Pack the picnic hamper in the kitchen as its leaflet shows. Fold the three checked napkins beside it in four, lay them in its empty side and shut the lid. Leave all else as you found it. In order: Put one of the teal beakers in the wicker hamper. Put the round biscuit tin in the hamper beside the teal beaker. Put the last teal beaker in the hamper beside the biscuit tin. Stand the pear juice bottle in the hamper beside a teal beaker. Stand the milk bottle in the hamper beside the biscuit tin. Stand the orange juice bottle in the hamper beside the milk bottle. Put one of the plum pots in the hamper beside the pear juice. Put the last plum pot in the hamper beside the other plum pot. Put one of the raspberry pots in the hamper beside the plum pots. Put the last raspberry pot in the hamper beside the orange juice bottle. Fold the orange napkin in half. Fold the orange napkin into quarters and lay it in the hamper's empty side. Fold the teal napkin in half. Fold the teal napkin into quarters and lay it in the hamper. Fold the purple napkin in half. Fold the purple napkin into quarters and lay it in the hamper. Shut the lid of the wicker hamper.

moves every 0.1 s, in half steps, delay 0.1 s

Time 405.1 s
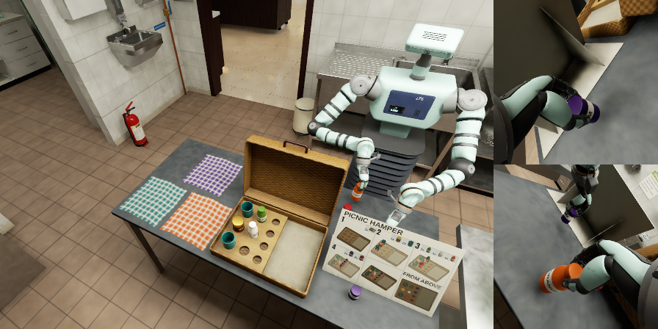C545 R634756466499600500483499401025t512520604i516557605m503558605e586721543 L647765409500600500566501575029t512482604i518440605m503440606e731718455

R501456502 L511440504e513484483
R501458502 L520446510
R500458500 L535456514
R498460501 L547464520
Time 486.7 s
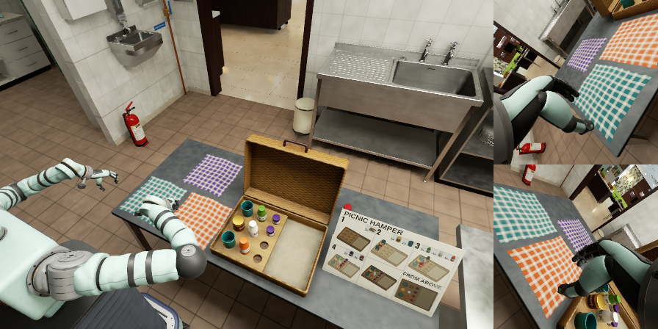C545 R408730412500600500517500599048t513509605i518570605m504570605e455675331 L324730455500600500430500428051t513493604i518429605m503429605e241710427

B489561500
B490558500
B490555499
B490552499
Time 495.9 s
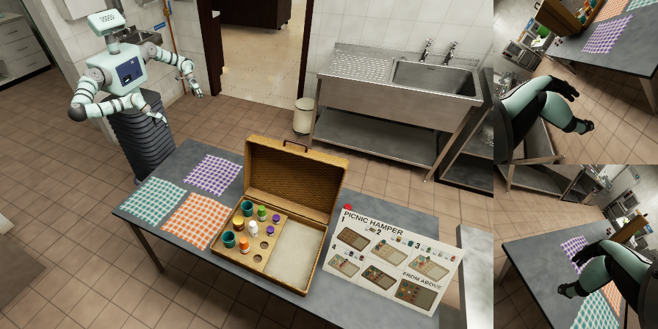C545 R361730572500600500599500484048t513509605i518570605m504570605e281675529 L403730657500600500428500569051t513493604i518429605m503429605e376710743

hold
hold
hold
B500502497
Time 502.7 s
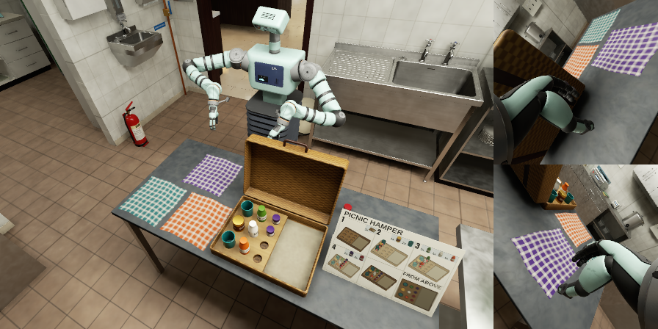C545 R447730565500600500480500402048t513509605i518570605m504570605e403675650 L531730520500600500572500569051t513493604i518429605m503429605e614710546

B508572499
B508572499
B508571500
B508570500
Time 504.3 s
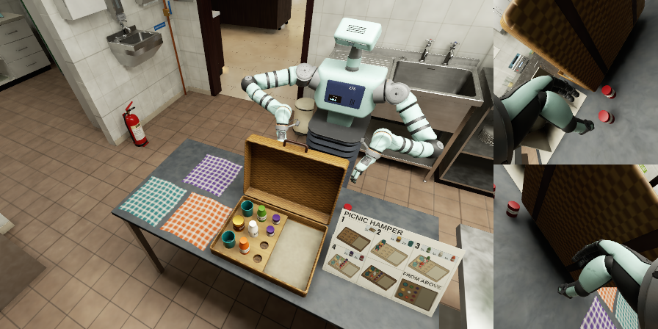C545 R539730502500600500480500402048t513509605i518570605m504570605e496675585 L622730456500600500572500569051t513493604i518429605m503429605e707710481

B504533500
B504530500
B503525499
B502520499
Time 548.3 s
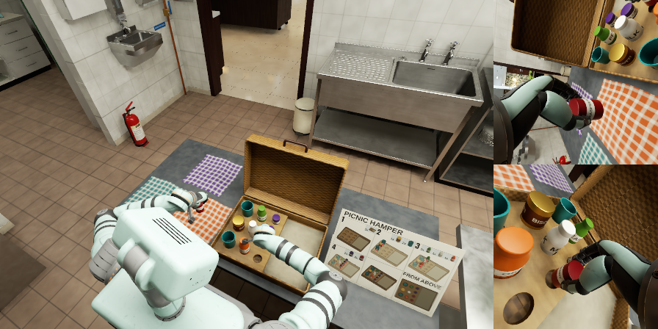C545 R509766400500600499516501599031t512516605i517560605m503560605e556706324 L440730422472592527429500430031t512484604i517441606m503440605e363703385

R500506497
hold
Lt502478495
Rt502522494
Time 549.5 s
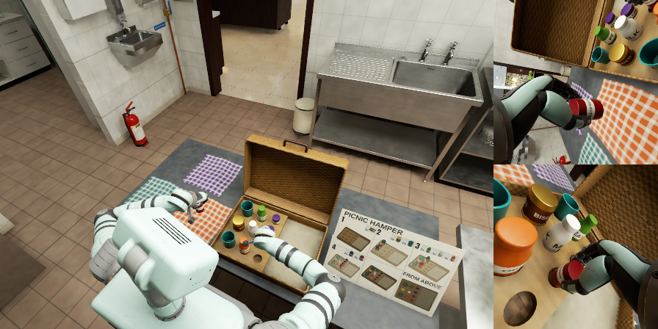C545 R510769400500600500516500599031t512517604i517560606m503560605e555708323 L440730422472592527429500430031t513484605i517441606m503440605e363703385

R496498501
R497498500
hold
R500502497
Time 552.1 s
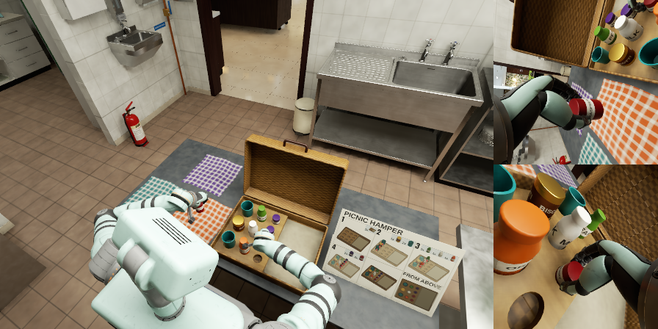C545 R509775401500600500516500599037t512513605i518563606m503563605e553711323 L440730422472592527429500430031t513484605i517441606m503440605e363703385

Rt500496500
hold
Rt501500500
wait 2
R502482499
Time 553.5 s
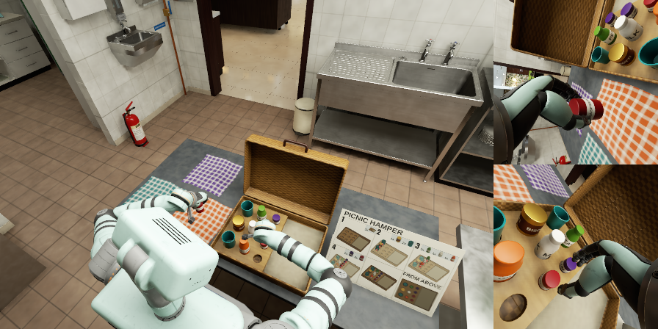C545 R510755400500600500516500599049t513508605i518570606m503570605e560701324 L440730422472592527429500430031t513484605i517441606m503440605e363704385

R542470463
R548474458
R550476457 L503496495
R548478458 L512498490
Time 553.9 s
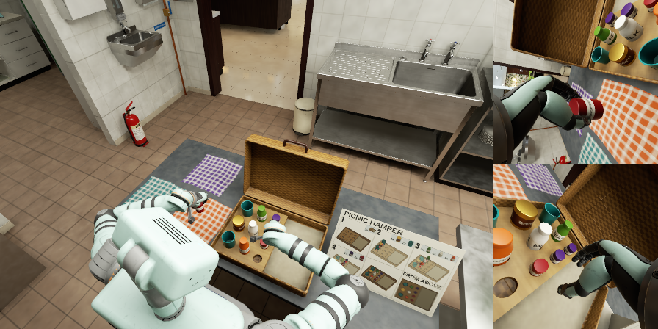C545 R518748393500600501516499599049t513508605i518570606m503570605e569696316 L440730422472592527429500430031t513484605i517441606m503440605e363703385

R549478459500502500500 L524500482
R549478459 L538502474500498500500
R548478458e532466451 L547504469
R548478458 L551506468500498500500
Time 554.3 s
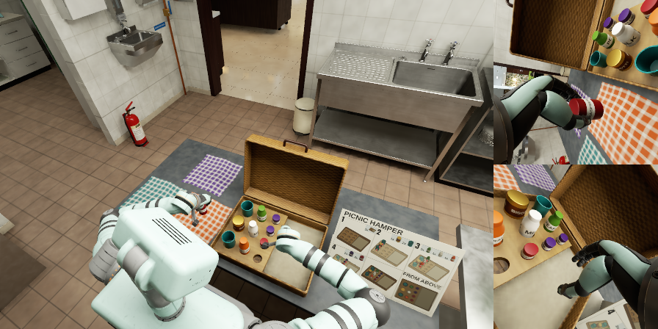C545 R530743383500600501517499599049t513508605i518570606m503570605e577692305 L445731419472592527429499429031t513484605i517441606m503440605e369707387

R551476458 L552504465499498498500
R548476458 L552504465499498498500
R547476459498502501500 L550504467
R548478458 L550506467500498500500
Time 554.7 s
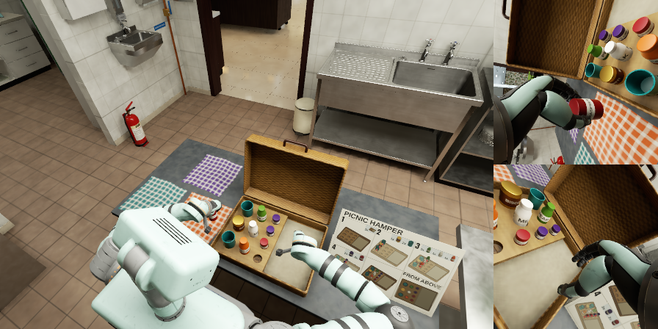C545 R541739374500600501517499599049t513508605i518570606m503570605e583684293 L457732412472592526431499428031t513484605i517441606m503440605e382713389

R548476458 L550506467
R547476459 L552504465499498498500
R545478460 L550504467
R539480465 L549506465
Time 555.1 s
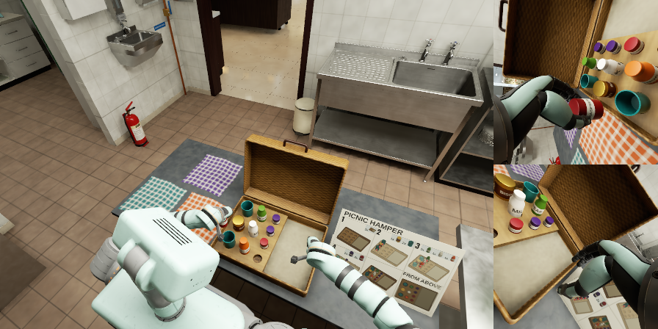C545 R552734365500600500518500598049t513508605i518570606m503570605e586675279 L468734405472593525432499427031t513484605i517441606m503440605e396719388

R530482470500502500500 L550504467499498498500
R522486479 L549504468
R514490486 L549506468500498500500
R506494492 L549506468e557508484
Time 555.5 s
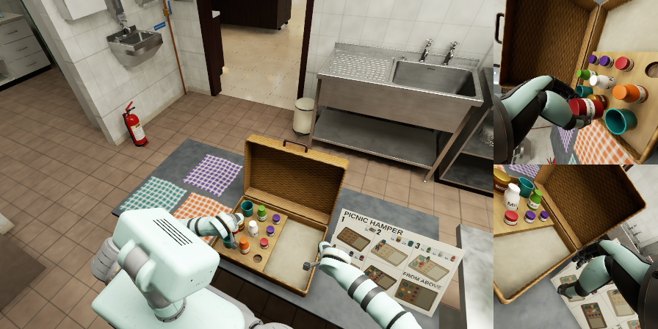C545 R560731359499600501519499598049t513508605i518570606m503570605e586669270 L480736398472593524433499426031t513484605i517441606m503440605e409723384

L549504468500498497500e551502487
L546506468e549502483
L543510470e544500484
L538520474e533494493
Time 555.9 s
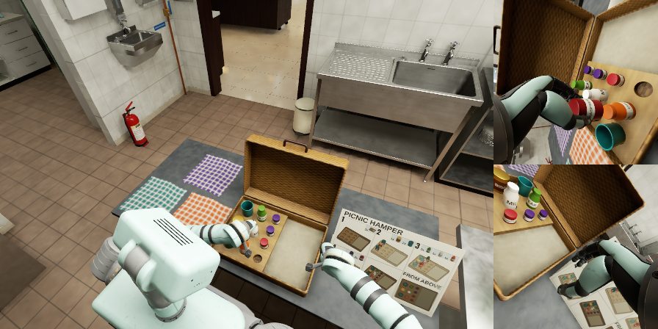C545 R561730358499600501519500598049t513508605i518570606m503570605e586668269 L490738392472593524434499425031t513484605i517441606m503440605e422725380

L531530477499498498500e524490501
L523540484
L517548489
L514552491
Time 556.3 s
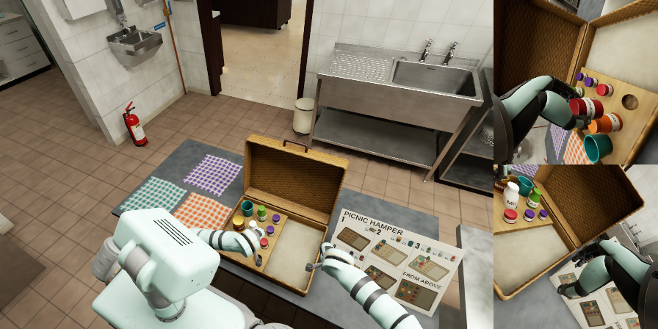C545 R561730358500600501519500598049t513508605i518570606m503570605e586668269 L499746386471593523435499424031t513484605i517441606m503440605e428724379

R497496500 L512554493
L509554492
L505552493e504494505
L500546497
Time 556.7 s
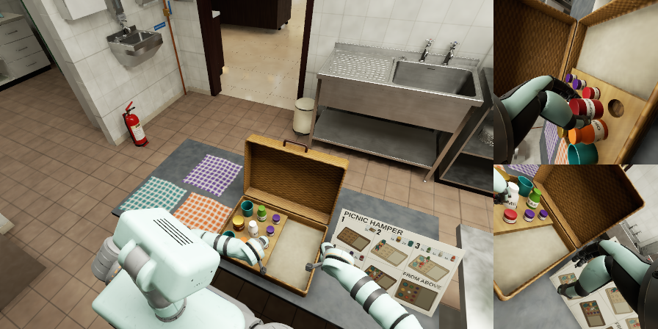C545 R561730358499600501519500598049t513508605i518570606m503570605e586668269 L503758384471593523435499424031t513484605i517441606m503440605e429724379

L497538500
L497528500
L497516500
L497506497
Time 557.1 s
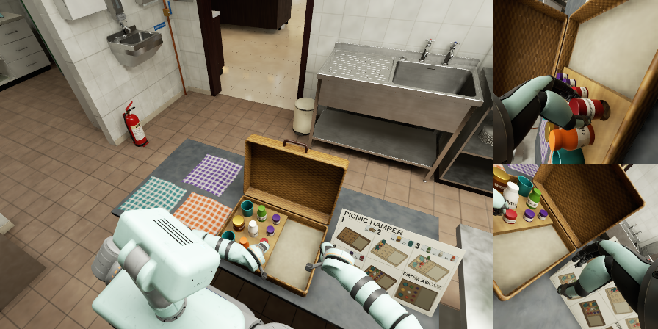C545 R561730358500600501519500598049t513508605i518570606m503570605e586668269 L503768384471593523435499424031t513484605i517441606m503440605e429723379

hold
hold
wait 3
R493496501 L494496502
hold
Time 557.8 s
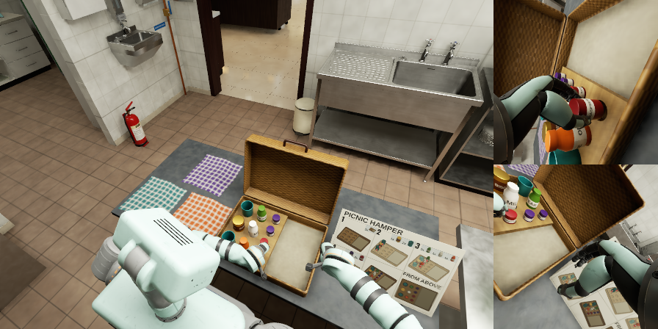C545 R561730358499600501519500598049t513508605i518570606m503570605e586668269 L503769384472593523435499424031t513484605i517441606m503440605e428723379

hold
hold
L496498498
hold
L497500500
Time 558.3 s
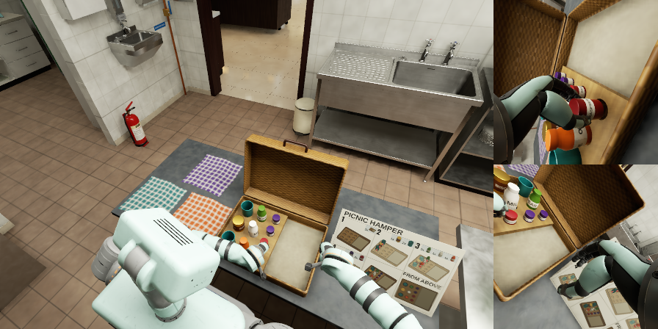C545 R560730358499600501519500598049t513508605i518570606m503570605e586668269 L502769384472593523435499424031t513484605i517441606m503440605e428723379

hold
L499500498
L497504497
L496506498
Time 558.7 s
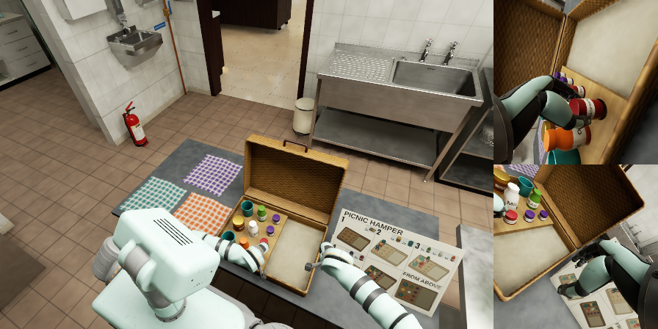C545 R560730358499600501519500598049t513508605i518570606m503570605e586668269 L503770384472593523435499424031t513484605i517441606m503440605e428724379

L497506500
L497506500
L499506498
L499508498
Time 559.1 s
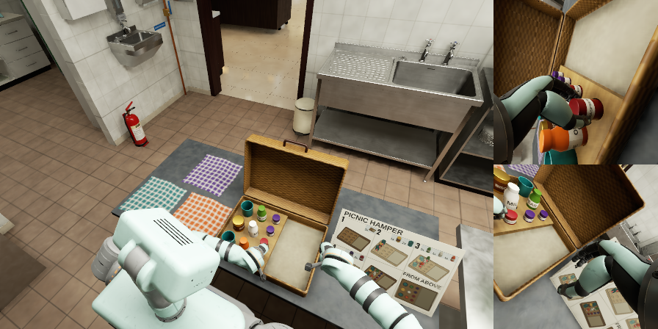C545 R560730358499600501519500598049t513508605i518570606m503570605e586668269 L502772384472593523435499424031t513484605i517441606m503440605e428724379

L497506500
L497506500
L497506500
L497504500
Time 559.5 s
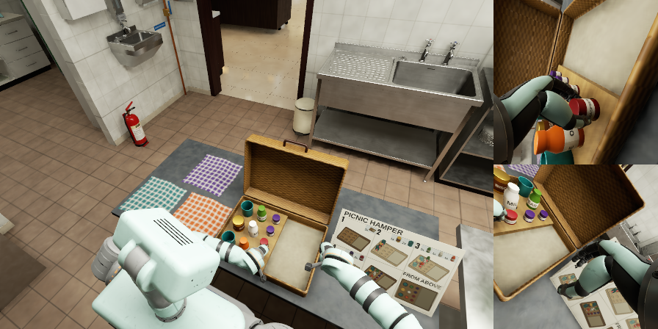C545 R560730358499600501519500598049t513508605i518570606m503570605e586668269 L503774384472593523435499424031t513484605i517441606m503440605e428724378

L497502500
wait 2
Lt501483496i500510498m500506498
Lt500494499i500503499m500502499
Lt500501500i500499500m500499500
Lt500501500i500499500m500499500
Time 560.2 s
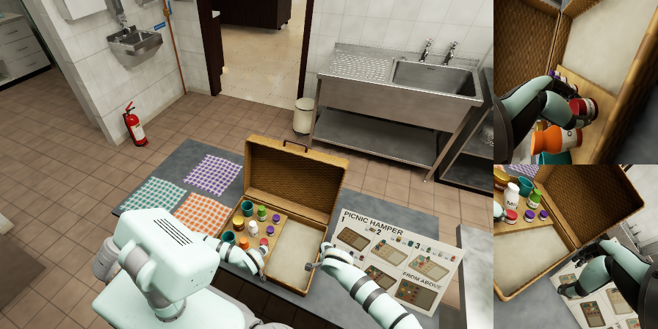C545 R560730358499600501519500598049t513508605i518570606m503570605e586668269 L502775384472593523435499424032t513484605i518440606m503440605e428724378

Lt500502500i500498500m500498500
Lt500502500i500498500m500498500
Lt500505500i500494500m500495500
Lt500506500i500492500m500493500
L497498497t500504500i500494500
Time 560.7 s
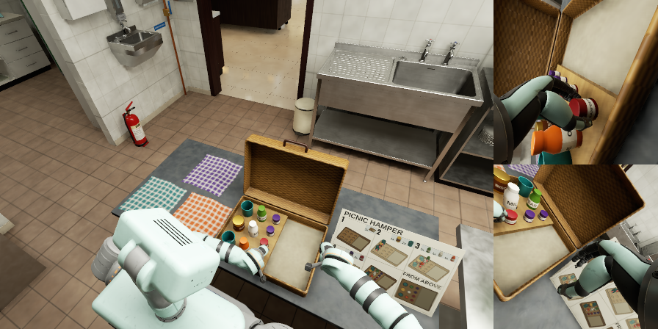C545 R560730358499600501519500598049t513508605i518570606m503570605e586668269 L502775384472593523435499424039t513488605i518437606m503437605e428724378

Lt500501500
hold
hold
L499482498e505494506
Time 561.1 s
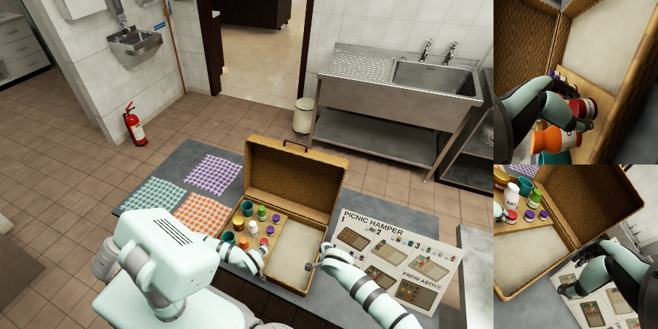C545 R560730358499600501519500598049t513508605i518570606m503570605e586668269 L502775384472593523435499424048t512491605i518431606m503431605e428724378

L500466497
L502450496
L503440495
L503436495
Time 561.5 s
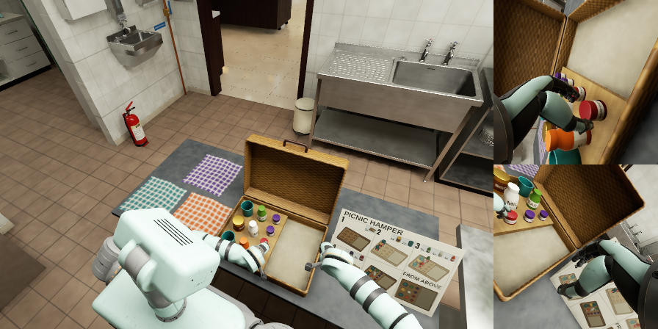C545 R560730358499600501519500598049t513508605i518570606m503570605e586668269 L503769384472593523435499424048t513491605i518431606m503431605e428724379

L503436495e512496498
L499438496e510494500
L493442501500500500500
L480450511497502497500
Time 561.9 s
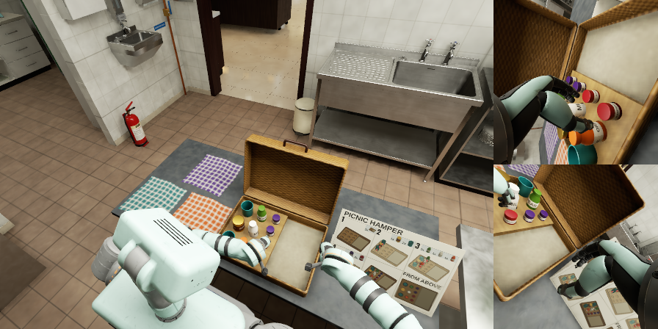C545 R560730358499600501519500598049t513508605i518570606m503570605e586668269 L504754383472593523435499424048t513491605i518431606m503431605e430723378

L468458518496502495500
L456466526495502494500
L450474531494502492500
L447476533492502491500e440488531
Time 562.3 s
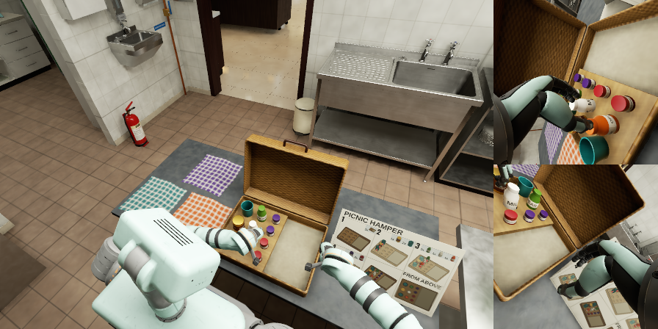C545 R560730358499600501519500598049t513508605i518570606m503570605e586668269 L497745387477595520433499426048t513491605i518431606m503431605e424723381

L447474533491502492500e437484531
L447474533491502492500e435484525
L447476533492500491500e433482519
L445476534492500491500
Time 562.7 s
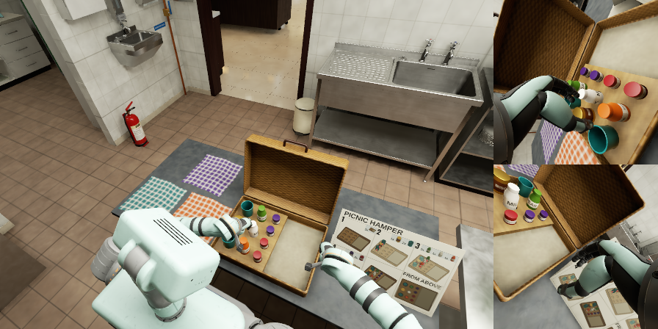C545 R560730358499600501519500598049t513508605i518570606m503570605e586668269 L486740395484598513432499427048t513491605i518431606m503431605e409720387

L445476534492502491500
L447476533491502492500
L447474533491502492500
L447476533492502491500
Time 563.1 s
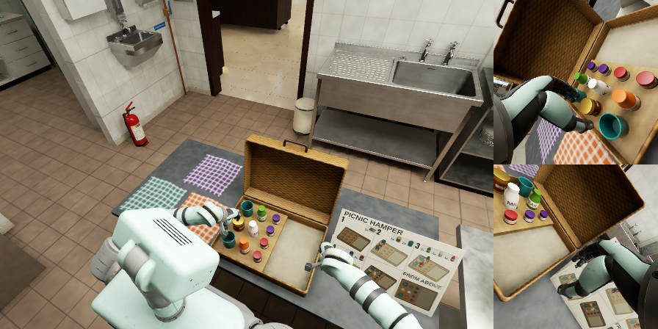C545 R560730358499600501519500598049t513508605i518570606m503570605e586668269 L474735402491599507431499428048t513491605i518431606m503431605e393716390

L449478532492502491500
L455478527494502492500
L462482523495502494500
L473486517
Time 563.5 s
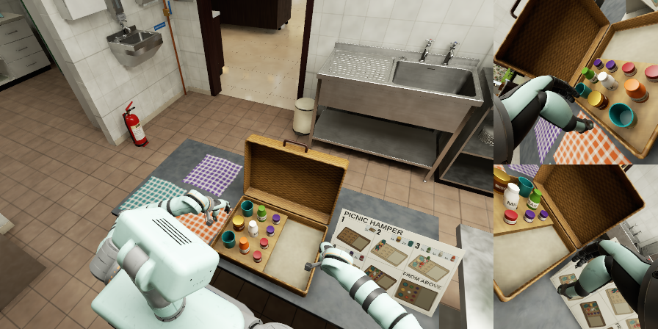C545 R560730358499600501519500598049t513508605i518570606m503570605e586668269 L464731409498600502429500429048t512491605i518431606m503431605e379711389

L482490510497500497500
L491494505
L496498501
hold
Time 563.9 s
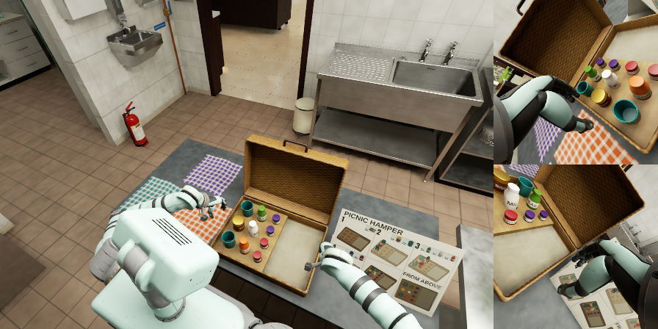C545 R560730358500600500519500598049t513508605i518570606m503570605e586668269 L461730411500600500429500429048t512491605i518431606m503431605e374708388

hold
hold
hold
R499498498 L500498497
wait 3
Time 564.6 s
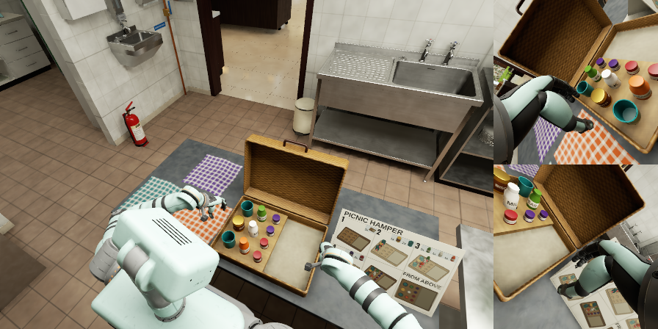C545 R560730358500600500519500598049t513508605i518570606m503570605e586668269 L461730411500600500429500429048t513491605i518431606m503431605e374709388

B500502500
B501509500
B501520500
B501530501
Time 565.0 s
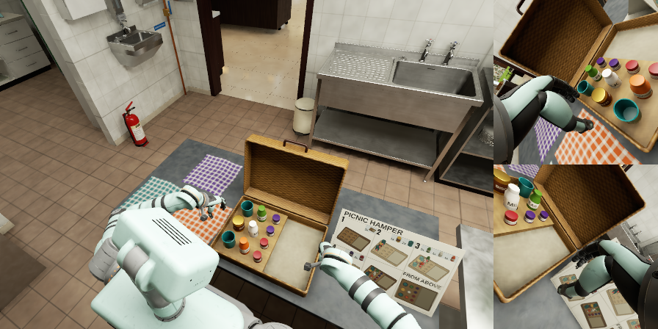C545 R559731359499600501519499598049t513508605i518570606m503570605e584668270 L460729412499600501429500429048t513491605i518431606m503431605e372709389

B502539501
B503548501
B503555501
B504559501
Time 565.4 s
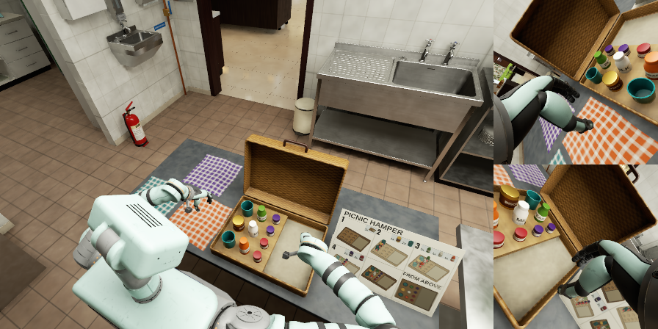C545 R541730370499600501518500598049t513508605i518570606m503570605e570668280 L442730422500600500429500429048t513491605i518431606m503431605e357709397

B504563501
B504565501
B504565501
B503565502
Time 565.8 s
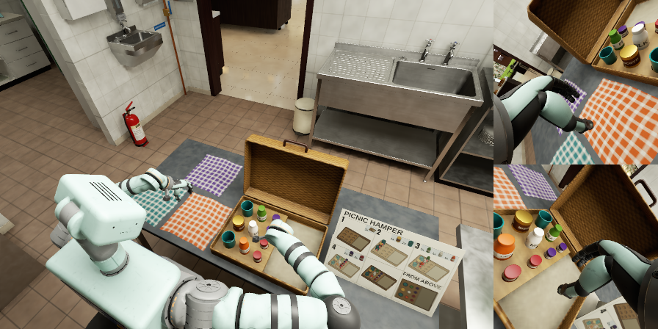C545 R517730385499600501518500598049t513508605i518570606m503570605e547668294 L418730437500600500430500429048t513491605i518431606m503431605e334709411

B503561502
B503556501
B503550501
B503542501
